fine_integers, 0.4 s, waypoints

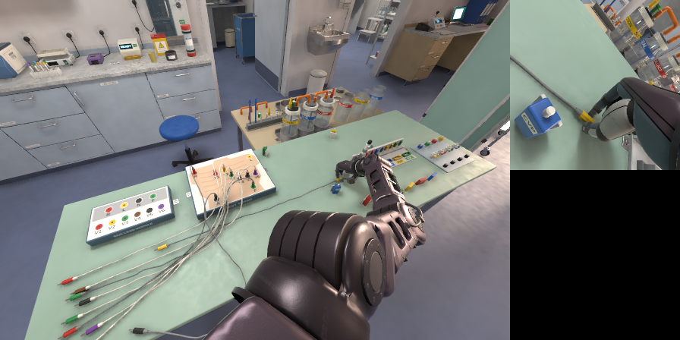R 74 -700 863, -6 -9 -99, 82 -57 1, 2, tips 13 28 105, 13 50 106, 6 37 63, -8 34 55, -18 32 50. Base. Head -56 48. Camera 92 -69 1482, 37 -56 -74, -83 -55 0
7429,-70007,86311,27307,14286,-1439,245,1288,2842,10462,1344,5009,10594,561,3685,6271,-830,3383,5548,-1837,3245,4979,0,0,0,-9856,8304

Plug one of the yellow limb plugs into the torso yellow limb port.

7417,-69939,86456,27336,14305,-1455,25,1387,4043,10053,1530,3822,10117,564,3696,5774,-830,3383,5250,-1737,3245,4779,6,12,-1,-9850,8305
